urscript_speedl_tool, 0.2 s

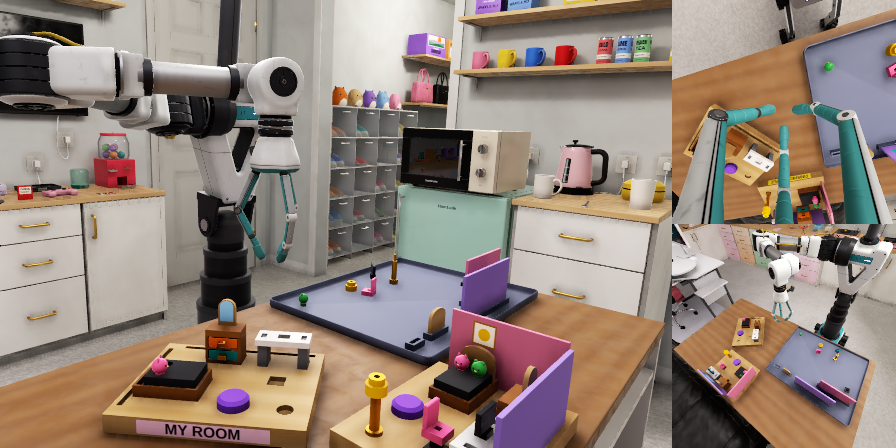R -101 230 872, 0 100 -1, 100 0 6, 30, tips 0 -22 200, 18 11 199, -19 11 200. Base. Camera 374, 1 20 98, 100 -3 0

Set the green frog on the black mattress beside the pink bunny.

speedl(in_tool([0.101, 0.063, 0.001, 0.00, -0.01, -0.70]), a=5)
rq_move(211)
set_thumb([0.000, 0.000, 0.000])
set_index([0.000, 0.000, 0.000])
set_middle([0.000, 0.000, 0.000])
set_base([0.000, 0.000, 0.00])
